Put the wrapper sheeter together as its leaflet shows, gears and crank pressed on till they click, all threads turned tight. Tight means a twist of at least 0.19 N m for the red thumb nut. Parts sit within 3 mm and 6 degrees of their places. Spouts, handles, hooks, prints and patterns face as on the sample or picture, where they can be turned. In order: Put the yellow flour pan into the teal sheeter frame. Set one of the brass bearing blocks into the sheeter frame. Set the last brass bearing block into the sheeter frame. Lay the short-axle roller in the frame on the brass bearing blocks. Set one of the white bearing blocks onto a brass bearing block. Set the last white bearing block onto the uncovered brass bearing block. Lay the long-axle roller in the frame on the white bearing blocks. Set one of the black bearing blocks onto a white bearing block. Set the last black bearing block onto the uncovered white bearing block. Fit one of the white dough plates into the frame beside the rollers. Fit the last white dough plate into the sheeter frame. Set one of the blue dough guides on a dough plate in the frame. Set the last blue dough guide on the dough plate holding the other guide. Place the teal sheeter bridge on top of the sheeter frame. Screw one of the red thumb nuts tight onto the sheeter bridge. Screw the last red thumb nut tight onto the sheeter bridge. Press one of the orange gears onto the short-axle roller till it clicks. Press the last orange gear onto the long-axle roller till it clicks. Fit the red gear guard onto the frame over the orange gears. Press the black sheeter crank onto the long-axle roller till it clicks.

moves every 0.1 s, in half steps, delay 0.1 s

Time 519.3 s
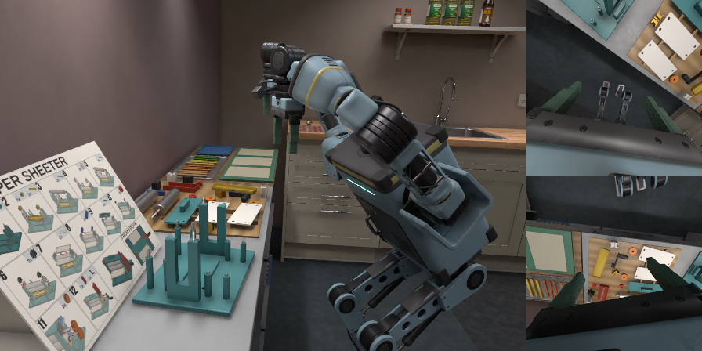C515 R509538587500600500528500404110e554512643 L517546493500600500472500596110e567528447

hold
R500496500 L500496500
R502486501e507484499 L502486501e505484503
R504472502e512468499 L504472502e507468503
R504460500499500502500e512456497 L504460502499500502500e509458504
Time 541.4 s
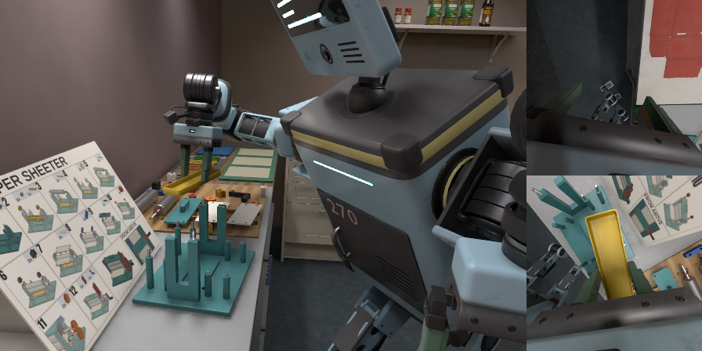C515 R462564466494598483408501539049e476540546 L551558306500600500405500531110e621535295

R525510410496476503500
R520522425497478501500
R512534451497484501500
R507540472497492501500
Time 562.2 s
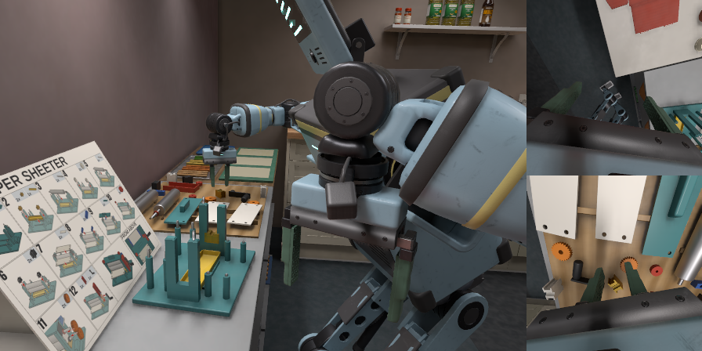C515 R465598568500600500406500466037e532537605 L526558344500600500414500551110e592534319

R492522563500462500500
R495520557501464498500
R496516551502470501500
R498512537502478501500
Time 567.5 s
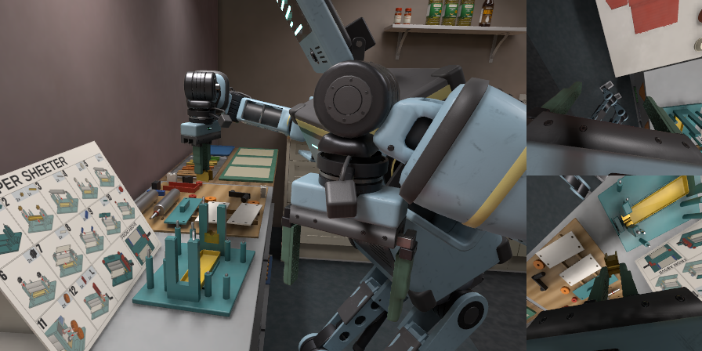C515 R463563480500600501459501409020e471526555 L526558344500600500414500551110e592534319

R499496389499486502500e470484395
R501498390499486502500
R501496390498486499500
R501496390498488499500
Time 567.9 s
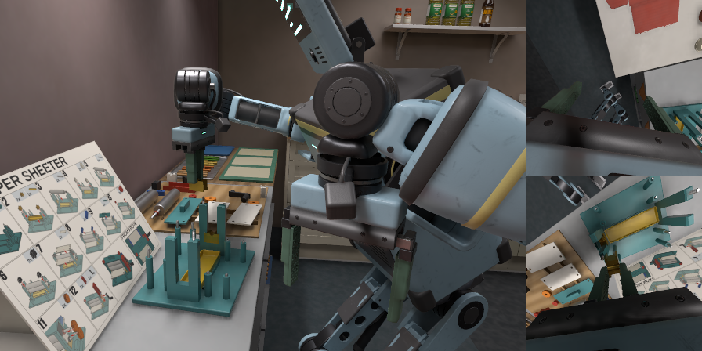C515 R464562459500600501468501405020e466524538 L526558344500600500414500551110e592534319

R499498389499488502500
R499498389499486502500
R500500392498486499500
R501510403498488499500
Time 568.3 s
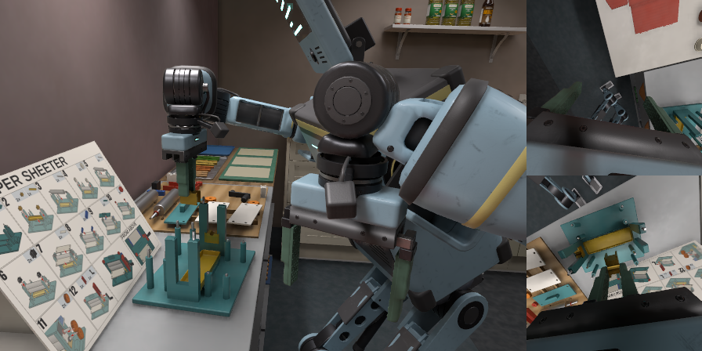C515 R464562435500600501477501403020e466523513 L526558344500600500414500551110e592534319

R498520420499490502500
R498532444499494502500
R499542469499496502500
R499538488
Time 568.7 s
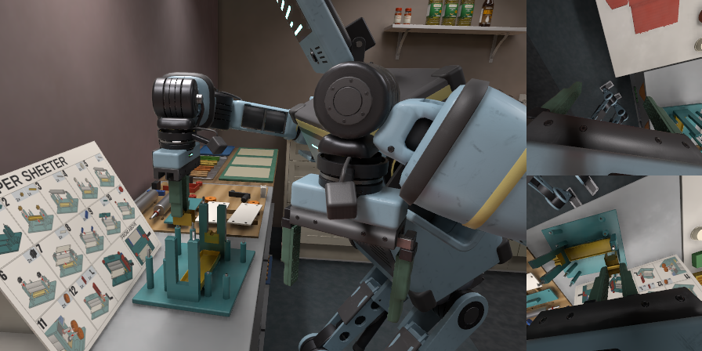C515 R464568419499600501484501401020e470526495 L526558344500600500414500551110e592534319

R499526497
R500512500
hold
hold
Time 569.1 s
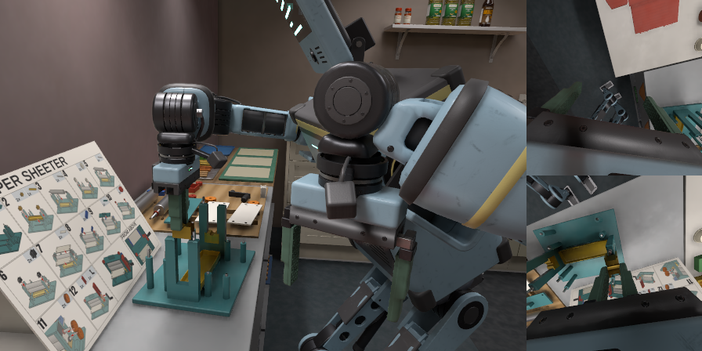C515 R464572419499600500484500401020e470528495 L526558344500600500414500551110e592534319

R497502501
R496504503498500499500
R496504503
R496504503
R499510502
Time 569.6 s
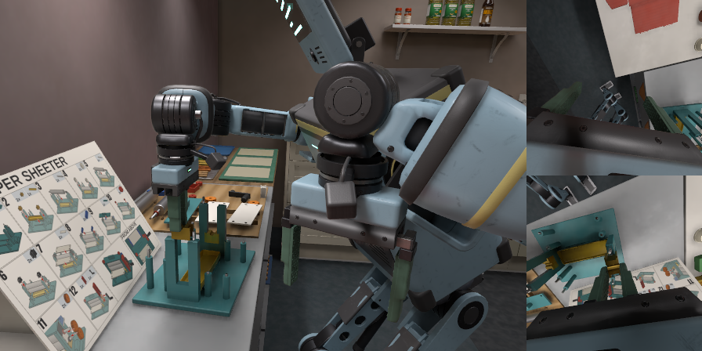C515 R463573419500600500484499401020e469528496 L526558344500600500414500551110e592534319

R500518500
R500532500
R500544500
R500554500
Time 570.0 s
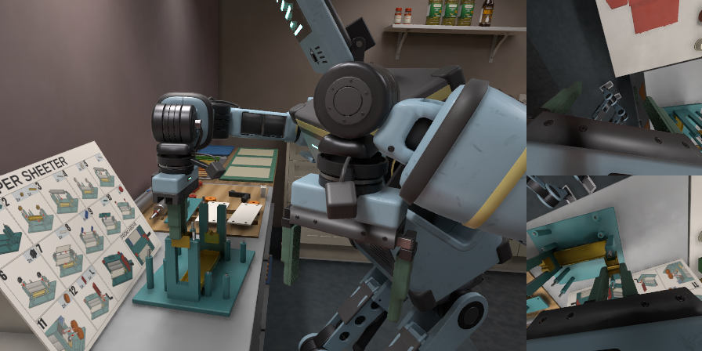C515 R463578419499600500484500401020e469530496 L526558344500600500414500551110e592534319

R500558500
R500562500
R500558500e499524502
R500550500
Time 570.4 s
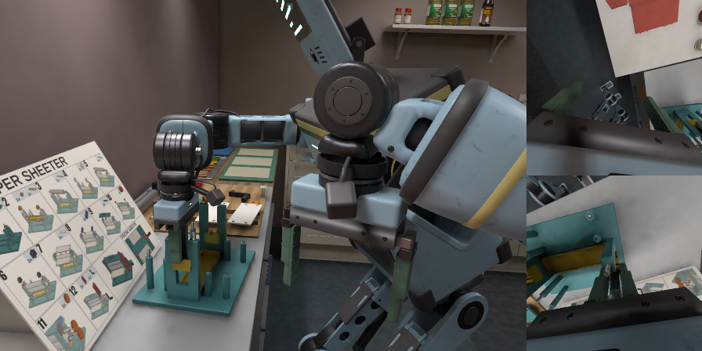C515 R463593419499600500484500401020e468538497 L526558344500600500414500551110e592534319

R500540500
R499526502
R500512500
hold
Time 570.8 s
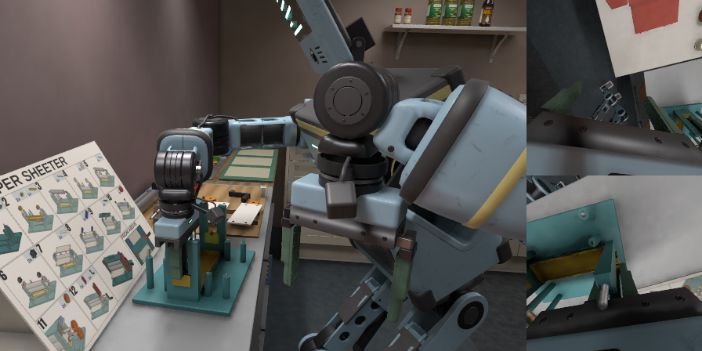C515 R463598419499600499484499401020e468541497 L526558344500600500414500551110e592534319

hold
R500500500
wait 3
R500500500500500500510
R500500500500500500506
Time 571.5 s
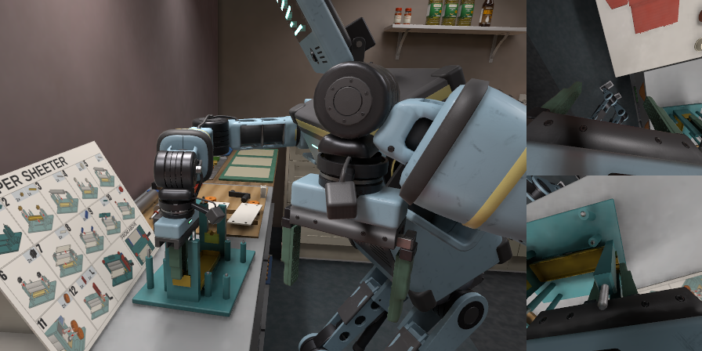C515 R463598419499600500484499401020e468541497 L526558344500600500414500551110e592534319

hold
hold
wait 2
R500492500
R500480500
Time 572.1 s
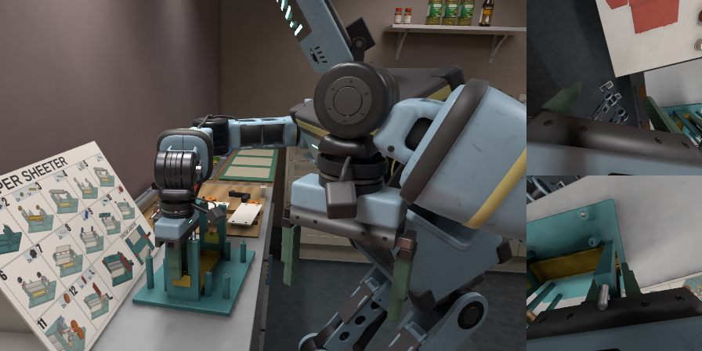C515 R463598419499600500484500401026e468541497 L526558344500600500414500551110e592534319

R500456500
R500434500
R499418502
R497414505500502500529
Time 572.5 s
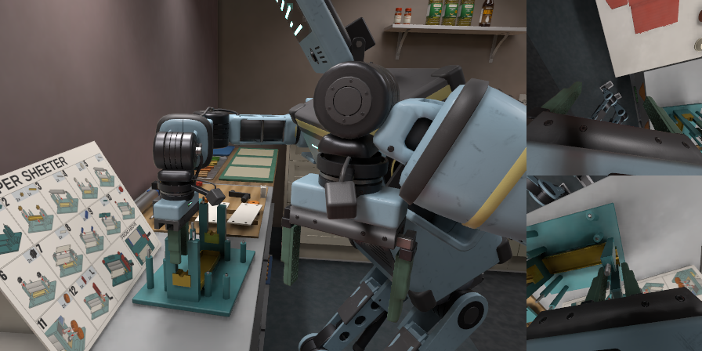C515 R463585419499600499484499401026e468534497 L526558344500600500414500551110e592534319

R491428520500506500500
R481446540501512498500
R470466563501520498500
R462482581500526500500
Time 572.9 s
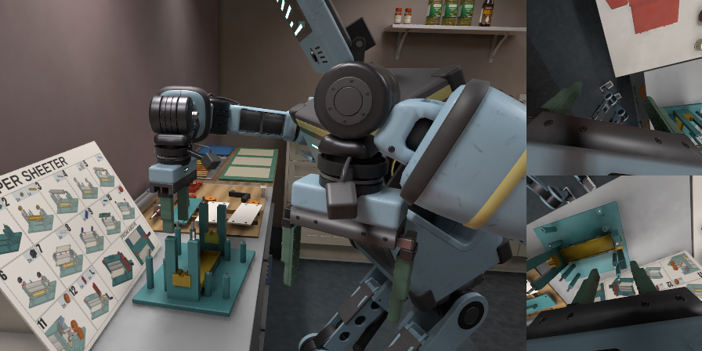C515 R460573425500600500477500403055e468528501 L526558344500600500414500551110e592534319

R458492593500530500500
R457496597500530500500
R454496598500530500500
R454496598501532498500
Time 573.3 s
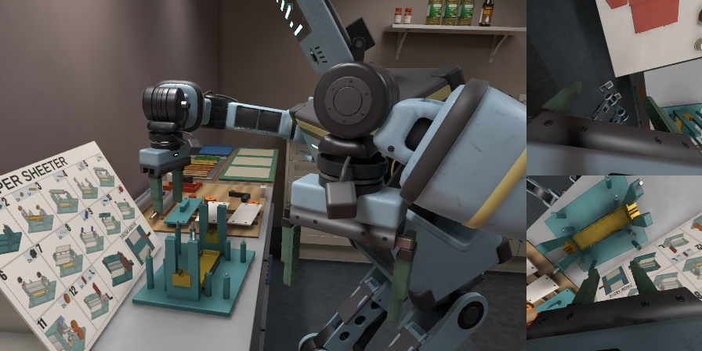C515 R451571445499600499457499410055e465528519 L526558344500600500414500551110e592534319

R454496598501532498500
R455496596502530501500e510498578
R455496596502530501500e515492576
R454496598500532500500e517496572
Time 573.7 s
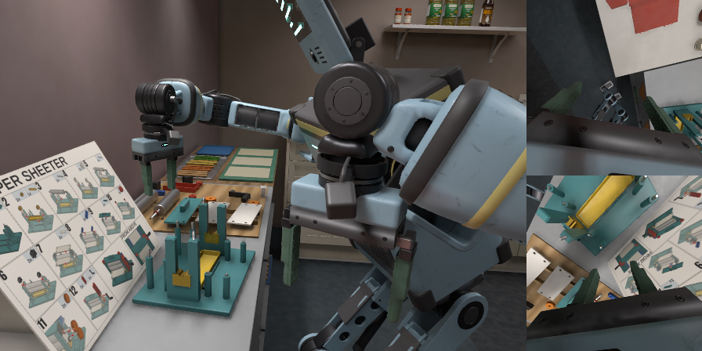C515 R441570467500600500437499423055e466528537 L526558344500600500414500551110e592534319

R454500598500532500500
R457508597501530498500
R456512594500530500500
R456524592502532501500
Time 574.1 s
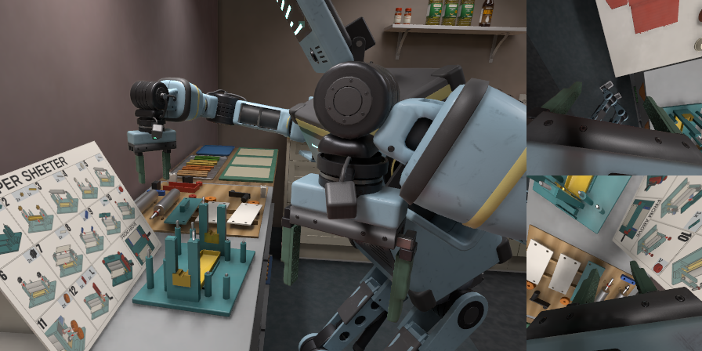C515 R431570488500600499420500440055e470529552 L526558344500600500414500551110e592534319

R457534590502532501500
R457540590500530500500
R459542591501530498500
R457542590500532500500
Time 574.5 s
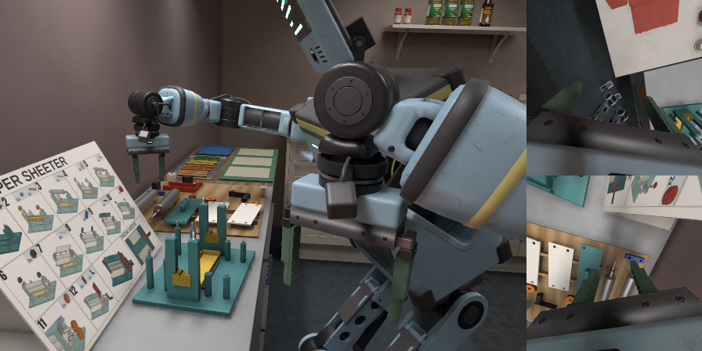C515 R421578508500600500408500460055e474533563 L526558344500600500414500551110e592534319

R457542590502532501500
R457542590502530501500e514510522
R457542590500530500500
R459540587500530500500
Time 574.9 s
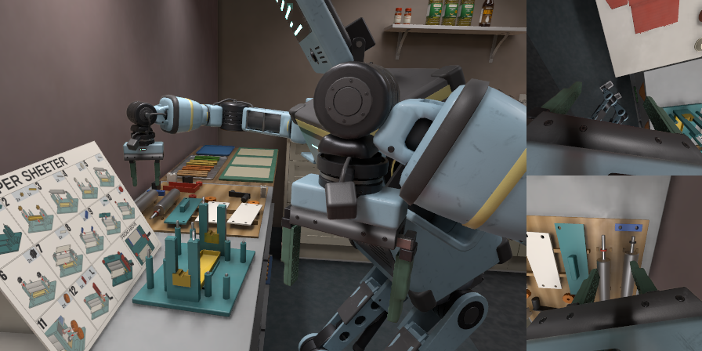C515 R411588530501600500401500486055e478537569 L526558344500600500414500551110e592535319

R462538581502528501500
R467532571501526503500
R476522551500518500500
R485514531500510500500
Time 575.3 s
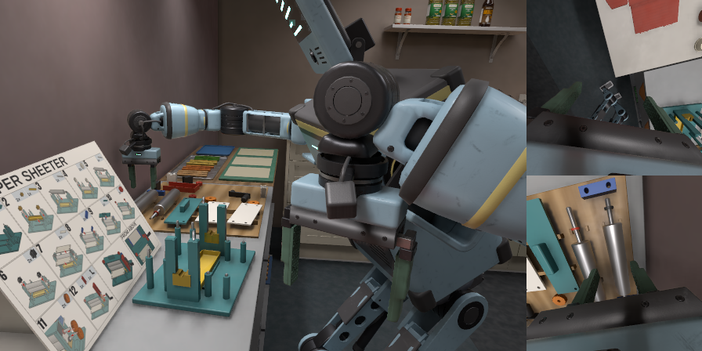C515 R404595546501600500400501504055e478540569 L526558344500600500414500551110e592534319

R492506512
R498502504502502501500
R500500500
hold
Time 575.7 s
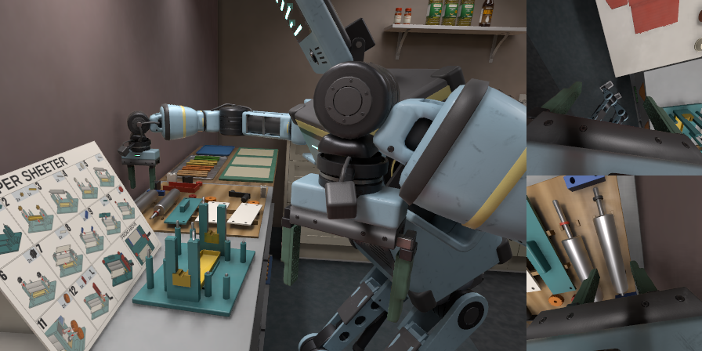C515 R403596548500600500400500507055e477540569 L526558344500600500414500551110e592534319

hold
R500508500
R502518501
R502536501
R502548501
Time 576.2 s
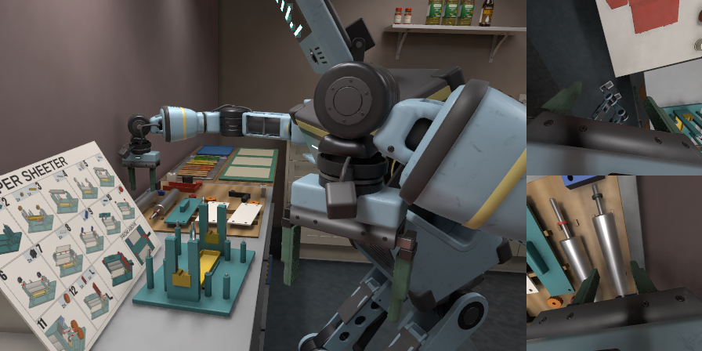C515 R403600548500600500400500507055e477542569 L526558344500600500414500551110e592534319

R502552501
R500546500
R501534498
R498518499501500503500
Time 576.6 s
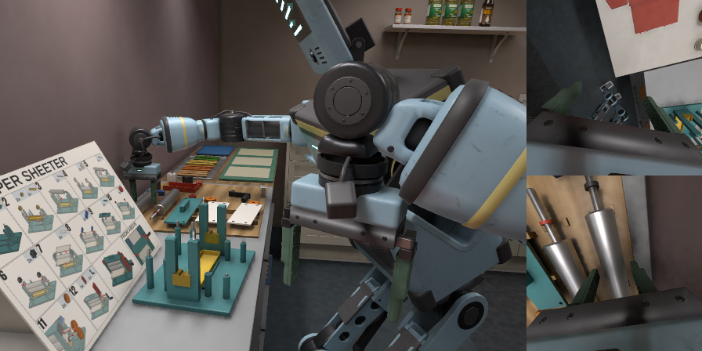C515 R403609548500600500400500506055e477546568 L526558344500600500414500551110e592534319

R500508500
hold
hold
R500500500498500499472
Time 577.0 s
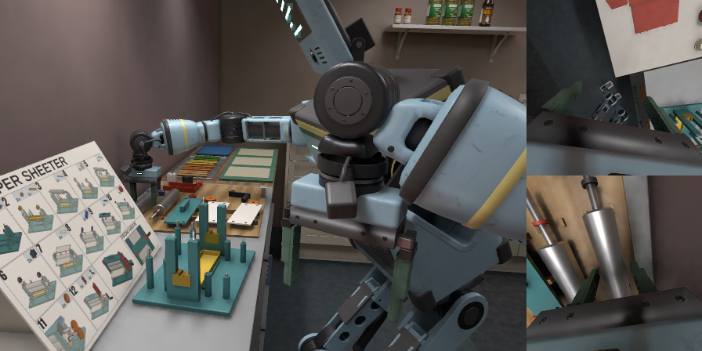C515 R403611548499600501400499506055e478547569 L526558344500600500414500551110e592534319

hold
R500500500500500500500
hold
hold
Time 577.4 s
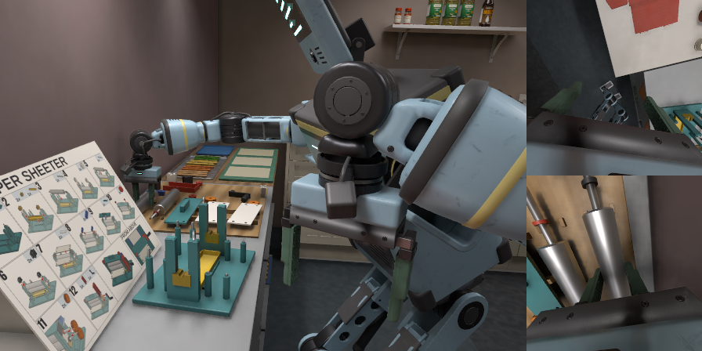C515 R403611548499600500400499506039e478547569 L526558344500600500414500551110e592534319

hold
R500490500
R501480498500498500500
R504462491500492500500
R508450484500486500500
R514442476500478500500
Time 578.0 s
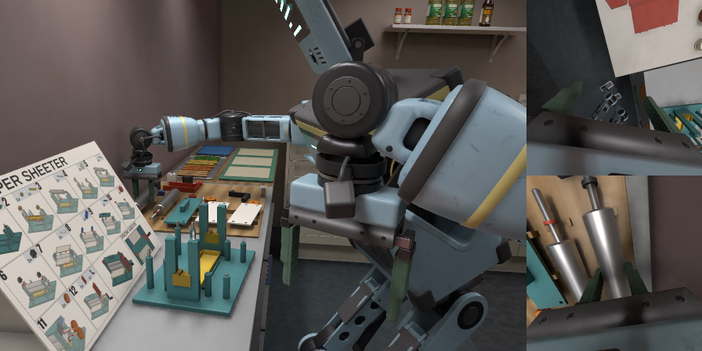C515 R404607547500600500400500502039e478545569 L526558344500600500414500551110e592534319

R518444471500470500500
R523450466500464500500e506476510
R524452463500462500500e504476506
R524452463500462500500e504480506
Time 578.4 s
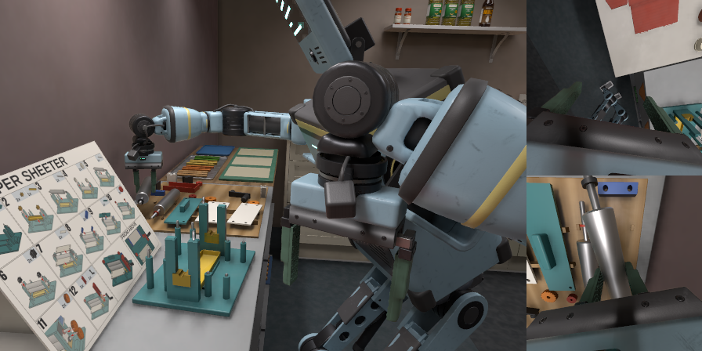C515 R408596540500600501402500479039e479541571 L526558344500600500414500551110e592534319

R524454463500464500500e501484503
R523454465500464500500e498484499
R522450462498462499500e499482497
R524456463499462497500e496484494
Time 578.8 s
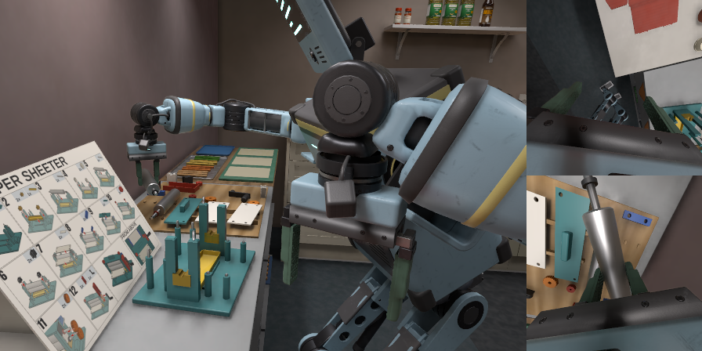C515 R413587532499600501412500452039e480537572 L526558344500600500414500551110e592534319

R522454462500462500500e496482494
R524454463500462500500e496480494
R524454463500462500500
R523452465500464500500
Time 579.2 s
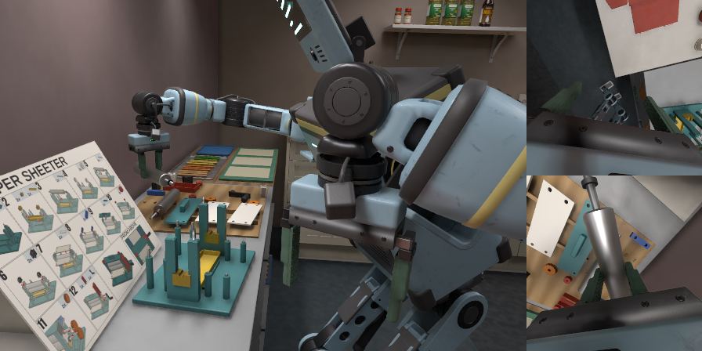C515 R419577523499600501433500426039e479532571 L526558344500600500414500551110e592534319

R524454463500464500500
R522456462500462500500
R522458462500462500500
R526466459499464497500
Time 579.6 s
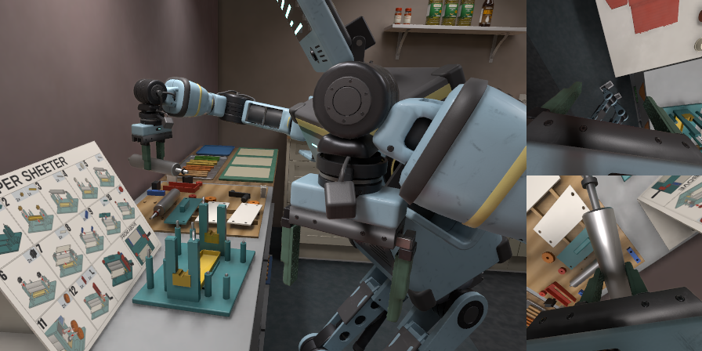C515 R423569516499600501453500412039e478530569 L526558344500600500414500551110e592534319

R529474456499464497500
R529484452500462500500
R530492450500462500500
R533496449500464500500
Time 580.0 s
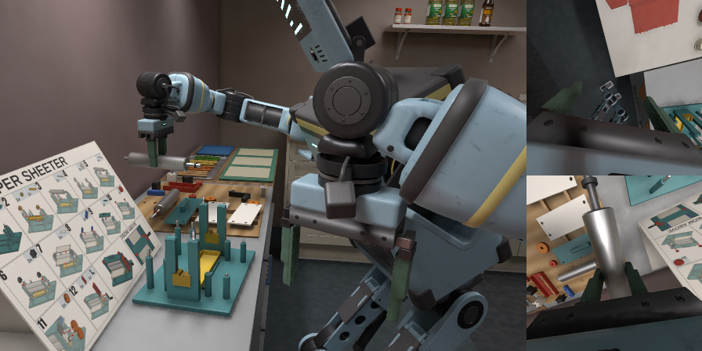C515 R430565505500600501483501401039e476528564 L526558344500600500414500551110e592534319

R532498451500464500500
R532498451500462500500
R533498449500462500500e489492477
R533498449499464497500e487492472
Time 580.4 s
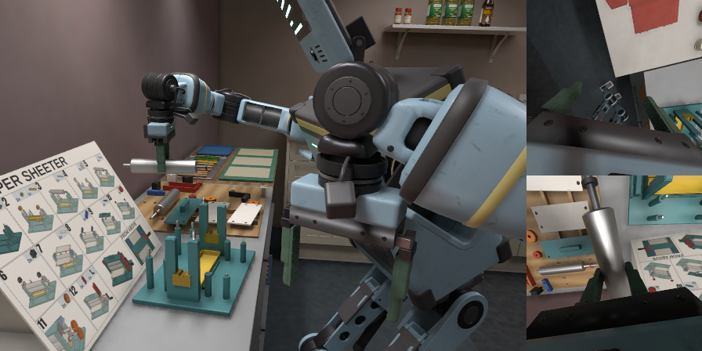C515 R436565495499600501508501400039e474529561 L526558344500600500414500551110e592534319

R533496449499464497500e487494472
R533496449500464500500
R533496449500462500500
R532498451500462500500
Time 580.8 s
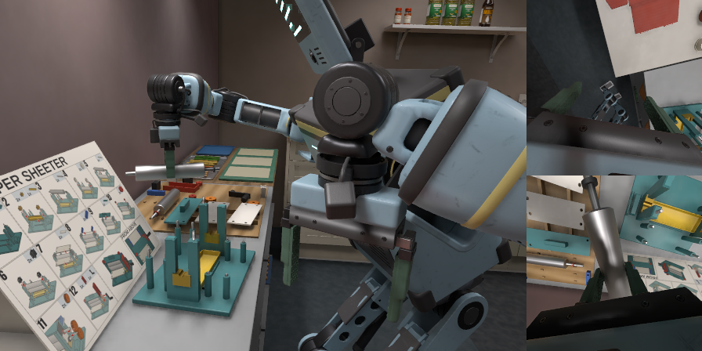C515 R443566484500600501535501406039e471527555 L526558344500600500414500551110e592535319

R532498451500464500500
R533498449500464500500
R533498449501464498500
R530498450499462497500
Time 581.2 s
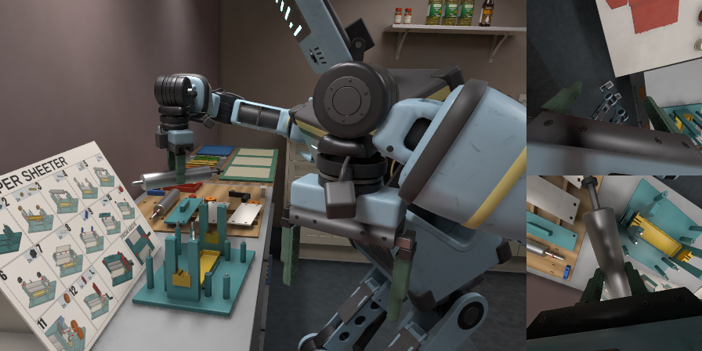C515 R450566473500600501560501420039e468528547 L526558344500600500414500551110e592534319

R530498450498462499500
R532498451500464500500e493490459
R533496449500464500500
R533496449500464500500
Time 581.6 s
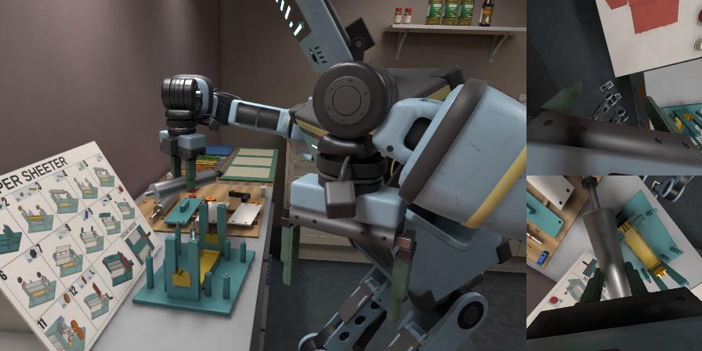C515 R457567462500600501580500440039e466527538 L526558344500600500414500551110e592534319

R533500449500464500500
R530498450500462500500
R530498450498462499500
R529506456498468499500
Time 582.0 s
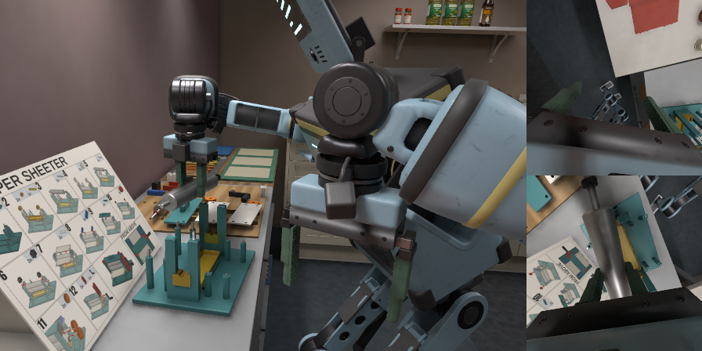C515 R464567451500600501594500466039e465527528 L526558344500600500414500551110e592534319

R526518464500474500500
R516532475500482500500
R509538485500488500500
R504534495
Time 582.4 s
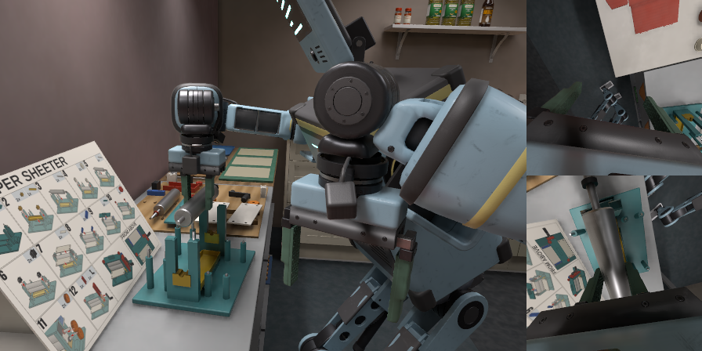C515 R469574443500600501599500484039e464531520 L526558344500600500414500551110e592534319

R503522499
R502508501
hold
hold
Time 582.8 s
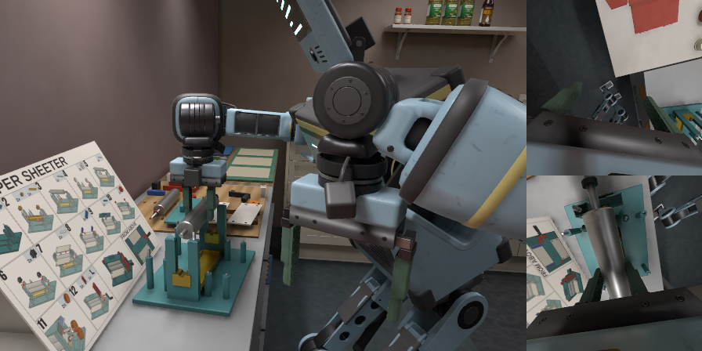C515 R469578443500600501599500484039e464533520 L526558344500600500414500551110e592534319

R498496499
R497498496
R500502496
R501506498499500502500
R500514500
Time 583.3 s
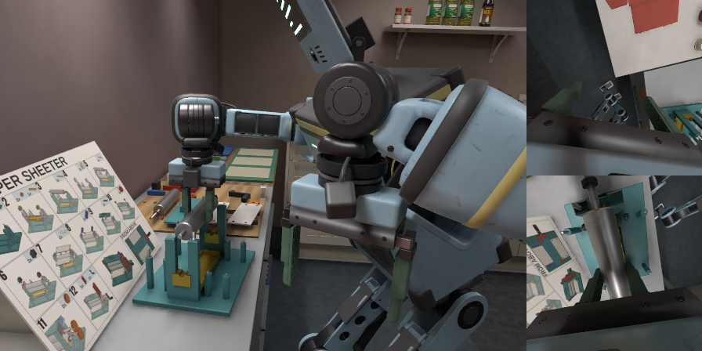C515 R469579443500600501599500484039e464534519 L526558344500600500414500551110e592534319

R500522500
R502536501
R502546501
R500552500e500524500
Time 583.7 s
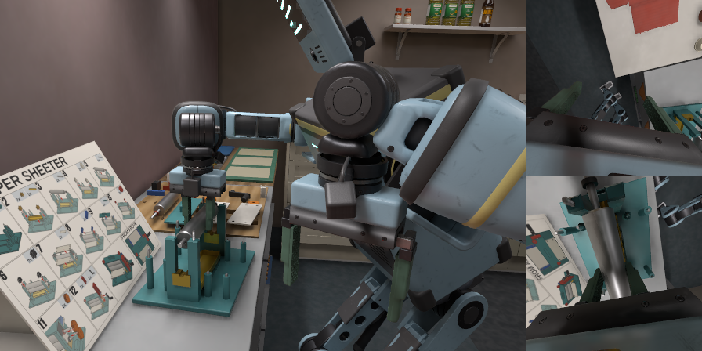C515 R469585443499600500599501484039e464537520 L526558344500600500414500551110e592534319

R500550500e500522500
R500542500e500520500
R502532501e501518498
R500518500e501508498
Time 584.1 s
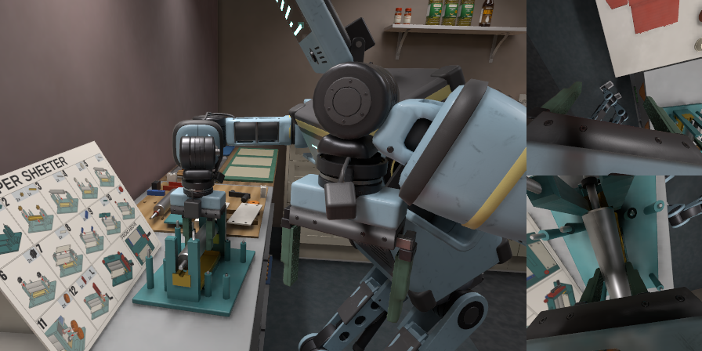C515 R469597443499600500599501484039e464544520 L526558344500600500414500551110e592534319

R500508500
hold
R502498501
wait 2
R500502500501500498510
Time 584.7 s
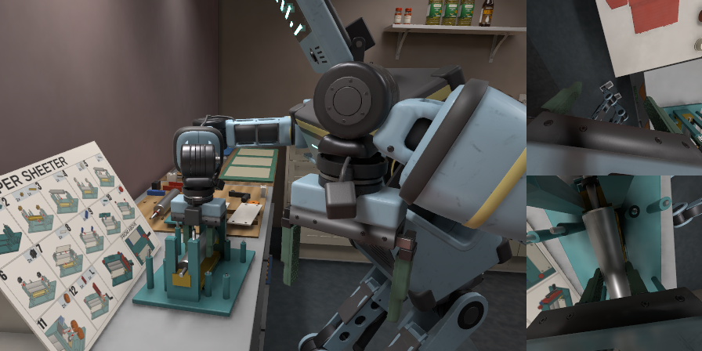C515 R469600443499600500599501484039e464544520 L526558344500600500414500551110e592534319

R500502500501500498506
hold
hold
hold
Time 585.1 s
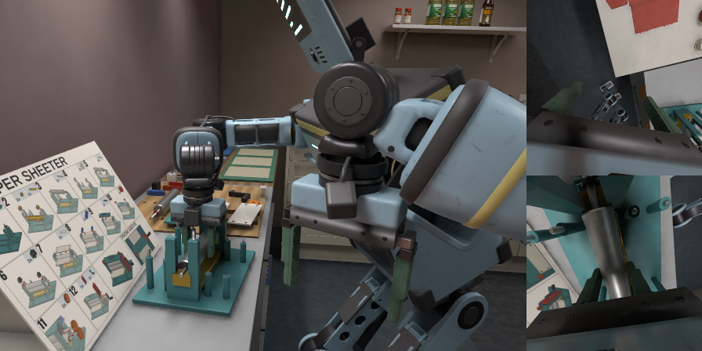C515 R469600442500600500599500484045e464544520 L526558344500600500414500551110e592534319

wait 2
R500488500
R500474500
R500454500
R500436500
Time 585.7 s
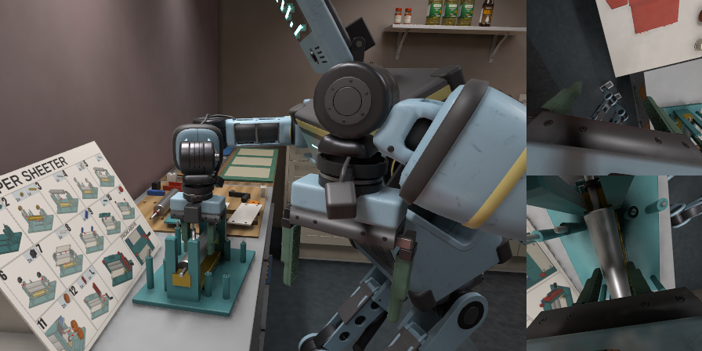C515 R469596442500600500599500484045e464542520 L526558344500600500414500551110e592534319

R499418502
R501414503500502500492
R498424510499506502500
R494440517501514503500
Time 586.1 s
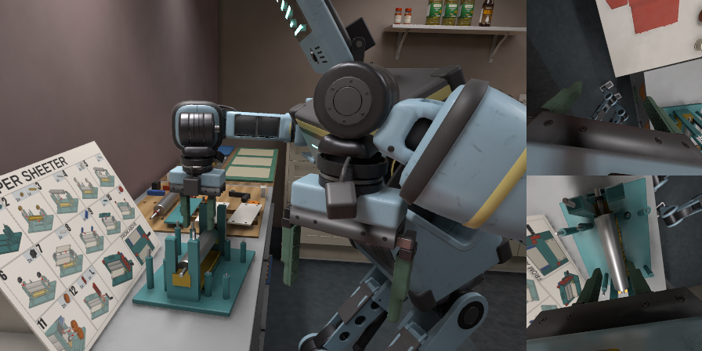C515 R469581443500600500599500483042e464535520 L526558344500600500414500551110e592534319

R490462531501522503500
R487480541499530502500
R484492548499534502500
R482496551501536503500e505488551
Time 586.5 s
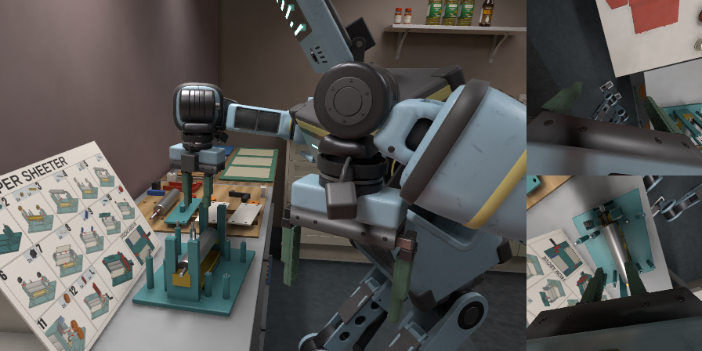C515 R467572449498600500595502468037e464530525 L526558344500600500414500551110e592534319

R484496552500538504500e507488552
R484496552498538504500
R484496552498538504500
R482496551498538504500
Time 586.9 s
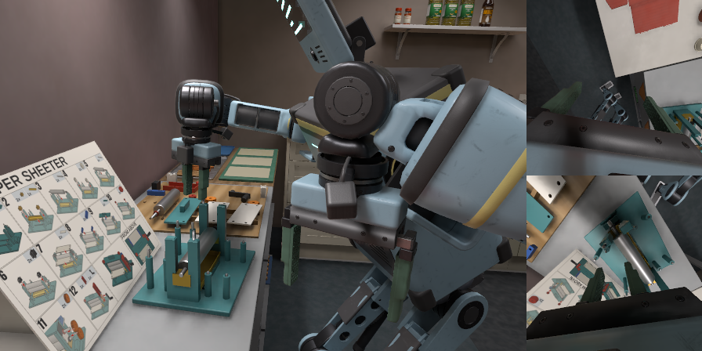C515 R463571460495600500582504443037e466528537 L526558344500600500414500551110e592534319

R482496551498536504500
R482496551498536504500
R484496552498538504500
R484496552498538504500
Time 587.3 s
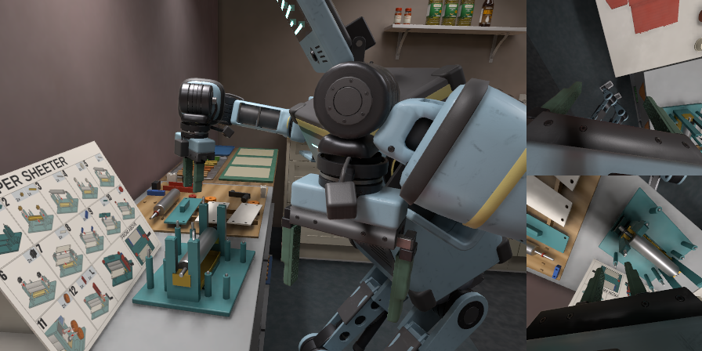C515 R460570472493600500563505422037e468528548 L526558344500600500414500551110e592534319

R485498550496536503500
R483500550496536503500
R485504550496538503500
R485506550496538503500e523498544
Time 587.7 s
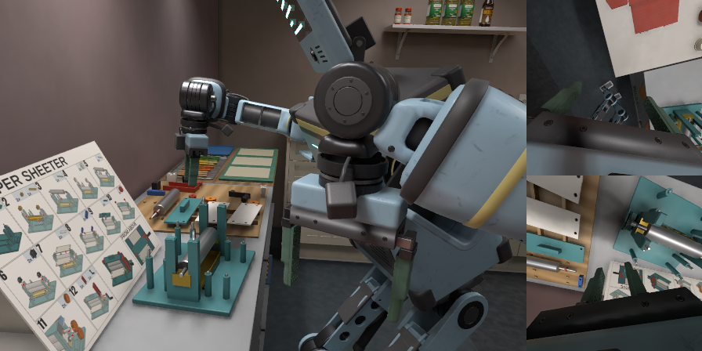C515 R456569483490600500538504408037e472529558 L526558344500600500414500551110e592534319

R483508550496536503500
R483510550496536503500
R485512550496536503500
R485510550496536505500
